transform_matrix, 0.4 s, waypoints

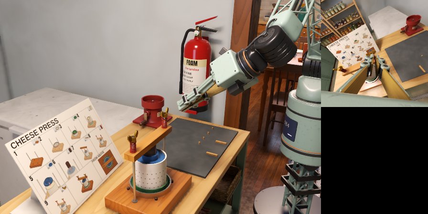R 834 480 1195, 62 -45 -64, -78 -47 -42, 6. Base. Camera 1059 1437 1582, -14 -92 -38, -99 15 1
matrix: 0.109 -0.777 0.620 0.834 -0.762 -0.466 -0.450 0.480 0.639 -0.424 -0.643 1.195; gripper: 0.006
base: 0.000 0.000 0.000

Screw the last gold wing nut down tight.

matrix: 0.267 -0.919 0.290 0.852 -0.917 -0.335 -0.216 0.484 0.295 -0.208 -0.933 1.192; gripper: 0.000
